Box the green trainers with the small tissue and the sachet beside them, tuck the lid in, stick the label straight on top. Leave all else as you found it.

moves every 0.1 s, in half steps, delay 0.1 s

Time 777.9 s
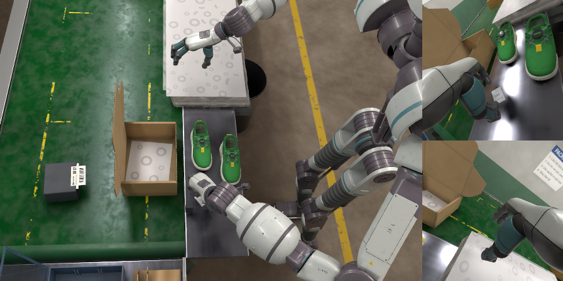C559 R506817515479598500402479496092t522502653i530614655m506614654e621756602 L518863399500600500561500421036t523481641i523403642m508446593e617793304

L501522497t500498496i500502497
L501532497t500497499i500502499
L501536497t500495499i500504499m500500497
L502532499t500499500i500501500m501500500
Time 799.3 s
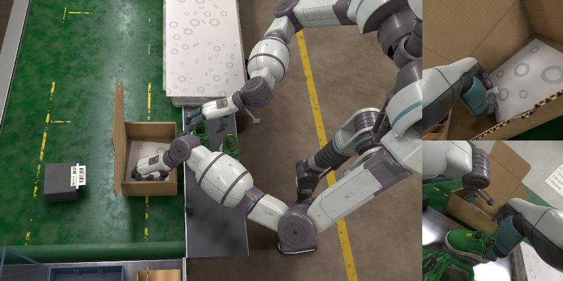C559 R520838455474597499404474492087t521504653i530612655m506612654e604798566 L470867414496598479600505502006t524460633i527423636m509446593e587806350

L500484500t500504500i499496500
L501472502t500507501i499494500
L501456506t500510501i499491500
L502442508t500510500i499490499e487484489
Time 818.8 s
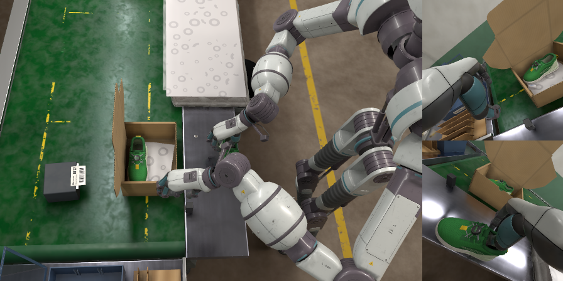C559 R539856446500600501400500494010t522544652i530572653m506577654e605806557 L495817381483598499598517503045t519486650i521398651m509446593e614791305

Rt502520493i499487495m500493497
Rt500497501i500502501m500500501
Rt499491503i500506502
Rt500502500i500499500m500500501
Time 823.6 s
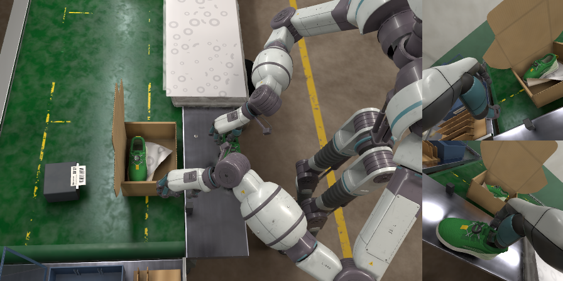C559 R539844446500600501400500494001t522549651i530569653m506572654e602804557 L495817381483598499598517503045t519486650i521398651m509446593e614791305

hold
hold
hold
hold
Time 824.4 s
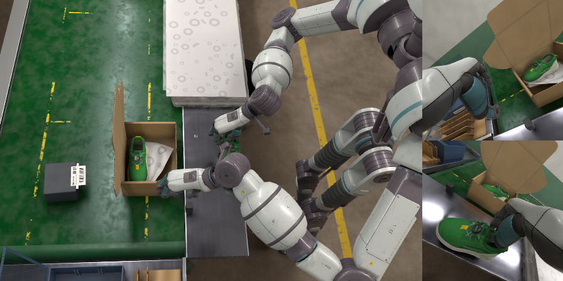C559 R539844446500600501400500494001t522549651i530569653m506572654e602804557 L495817381483598499598517503045t519486650i521398651m509446593e614791305

hold
hold
hold
hold
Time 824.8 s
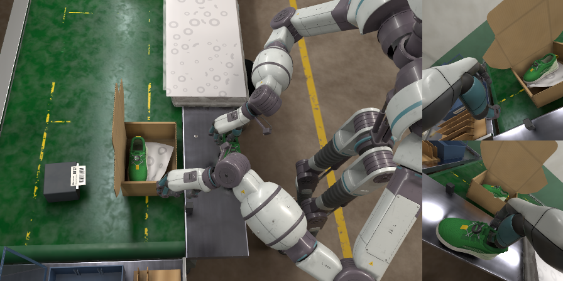C559 R539844446500600501400500494001t522549651i530569653m506572654e602804557 L495817381483598499598517503045t519486650i521398651m509446593e614791305

hold
hold
hold
hold
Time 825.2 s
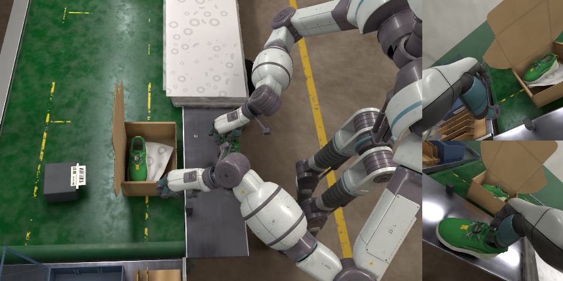C559 R539844446500600501400500494001t522549651i530569653m506572654e602804557 L495817381483598499598517503045t519486650i521398651m509446593e614791305

hold
hold
hold
hold
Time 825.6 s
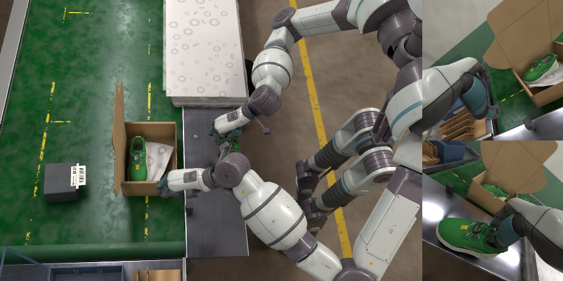C559 R539844446500600501400500494001t522549651i530569653m506572654e602804557 L495817381483598499598517503045t519486650i521398651m509446593e614791305

hold
hold
hold
hold
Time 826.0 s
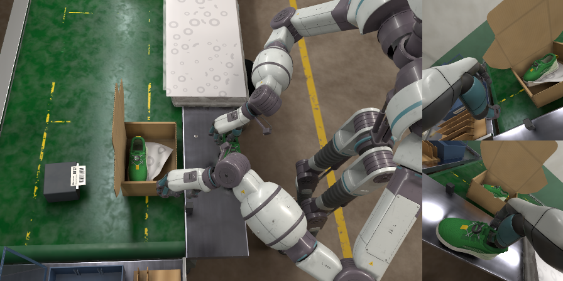C559 R539844446500600501400500494001t522549651i530569653m506572654e602804557 L495817381483598499598517503045t519486650i521398651m509446593e614791305

hold
hold
hold
hold
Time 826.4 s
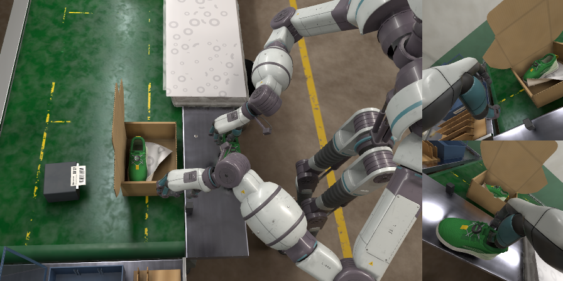C559 R539844446500600501400500494001t522549651i530569653m506572654e602804557 L495817381483598499598517503045t519486650i521398651m509446593e614791305

hold
hold
hold
hold
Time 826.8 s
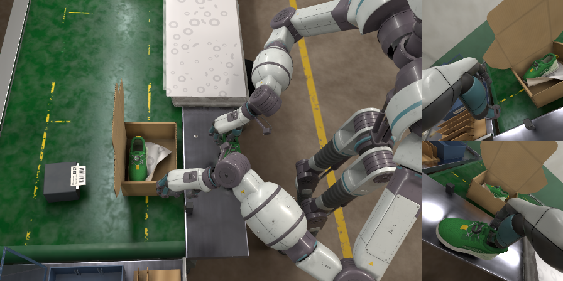C559 R539844446500600501400500494001t522549651i530569653m506572654e602804557 L495817381483598499598517503045t519486650i521398651m509446593e614791305

R491480505
R481458511
R465430520
R456416523e461464513
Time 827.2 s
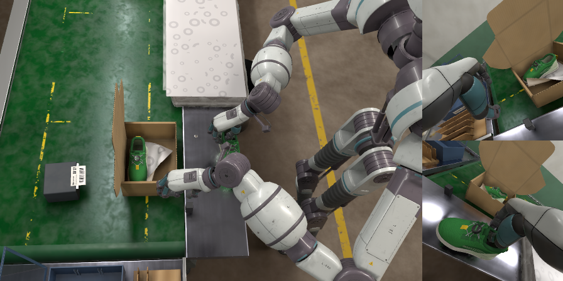C559 R537840447500600501400500494001t522549651i530569653m506572654e600803558 L495817381483598499598517503045t519486650i521398651m509446593e614791305

R443416522e456462507
R432430514498502501500e455466498
R419452503e455476487
R405468495499502503500e454482476
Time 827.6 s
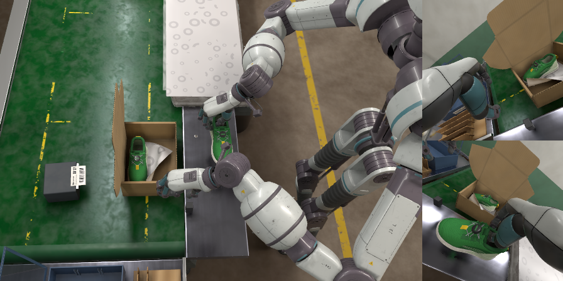C559 R526825452499600500400499495001t522549651i530569653m506572654e592796559 L495817381483598499598517503045t519486650i521398651m509446593e614791305

R396484489500500504500e455486466
R391490487e456486463
R391494485499502505500e456486461
R390496486500502507500
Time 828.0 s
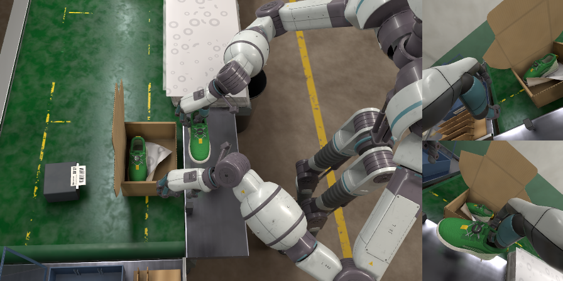C559 R505820450498600500400498495001t522549651i530569653m506572654e582792552 L494817381483598499598517503045t519486650i521398651m509446593e613791305

R392498486500502507500
R400504487
R418520490499500505500
R440540493499500505500e489502477
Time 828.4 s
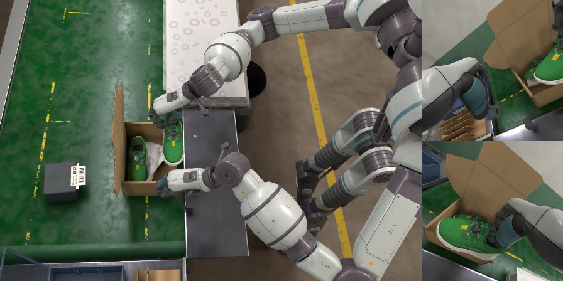C559 R483820447495600500400495496001t522549651i530569653m506572653e573790543 L495817381483598499598517503045t519486650i521398651m509446593e614791305

R463564496e503514485
R481578499e513522490
R497586499e522530494
R504578500e523528496
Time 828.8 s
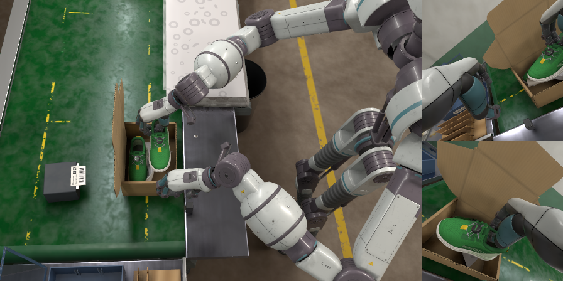C559 R473832446494600500400494496001t522549651i530569653m506572653e573792539 L495817381483599499598517503045t519486650i521398651m509446593e614791305

R513570499e524526498
R516562500e523522500
R513554502t502522491m501491496
R506548503t502523491i499486495
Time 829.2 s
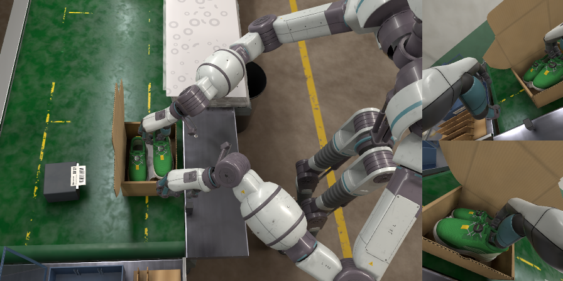C559 R475847445493600500400493496001t522549651i530569653m506572654e577797538 L495817381483598499598517503045t519486650i521398651m509446593e614791305

R505540501m501491496
R503530498i499484494
R499510498
hold
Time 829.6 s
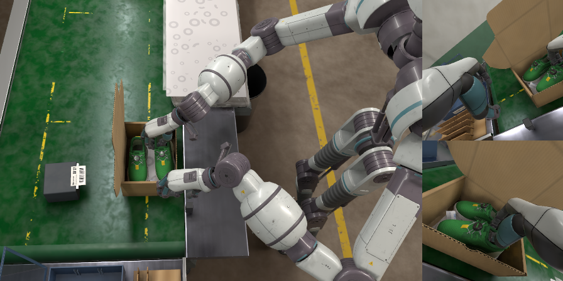C559 R476855446493600500400493496001t522550651i530570654m506572654e579800537 L495817381483599499598517503045t519486650i521398651m509446593e614792305

hold
hold
R501502502
hold
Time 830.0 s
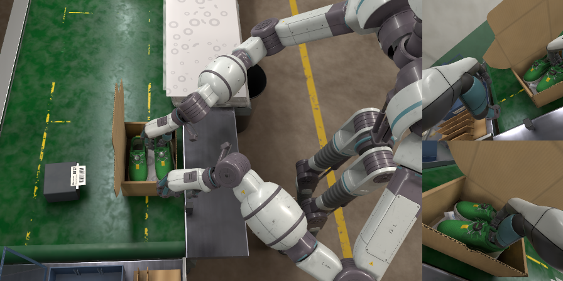C559 R476855446493600500400493496001t522550651i530570654m506572654e579800537 L495817381483598499598517503045t519486650i521398651m509446593e614791305

hold
hold
hold
Rt502519492i499487495m500492497
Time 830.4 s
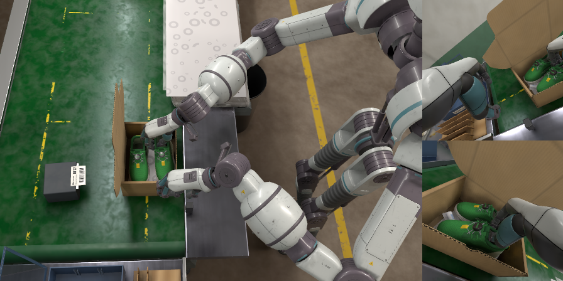C559 R476855446493600500400493496001t522550651i530569654m506572654e580800537 L495817381483598499598517503045t519486650i521398651m509446593e614791305

Rt501516494i499489496m500493498 L500500500
Rt501510496i499493497m500496498
Rt500502499i500499499m500499499
R502502499t500499500i501500500m500500499
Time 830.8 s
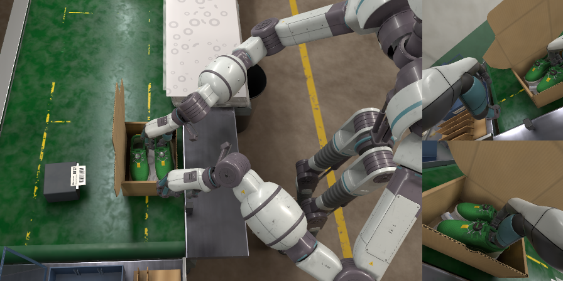C559 R476855446493600500400493496001t522549651i530570654m506572654e580800537 L495817381483598499598517503045t519486650i521398651m509446593e614791305

Ri501500500m500501500
Ri500501500m500501500
Rt500499500m500501500
R501500502t500498500i500502500m500503500
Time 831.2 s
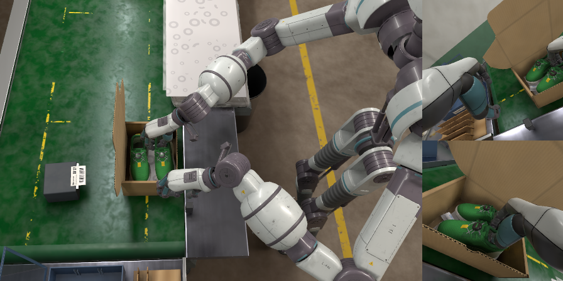C559 R476855446493600500400493496004t522548652i531572654m506574654e580800537 L495817381483598499598517503045t519486650i521398651m509446593e614791305

R501498502t500491500i500507500m500507500
R500488500t500493500i500504500m500505500
R500470500t500491501i499506500m500507500
R500450500i499503501m500506501
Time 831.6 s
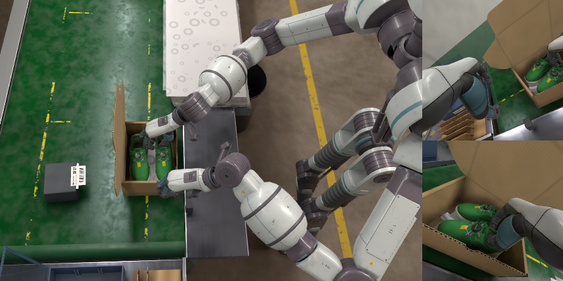C559 R477854446493600500400493496016t522541652i531577654m506579654e580800537 L495817381483598499598517503045t519486650i521398651m509446593e614791305

R500430500m500502501e481476511
R497416499m500499501e476470510
R495404499500500500500m500497500e472466507
R494396497501500502500t500498501i500502500m500499500e471466505
